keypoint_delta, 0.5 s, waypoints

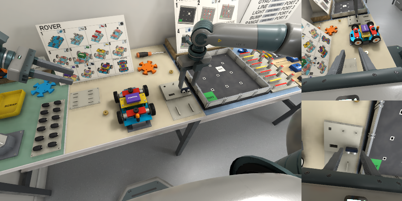R 181 515 484, 0 100 0, 96 0 28, 60. L -324 395 413, 75 62 22, 28 0 -96, 46. Base. Camera 583, 0 80 60, 100 0 0

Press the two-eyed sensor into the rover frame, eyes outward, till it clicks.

R500537500 L500500500500500500500500500 B500500500
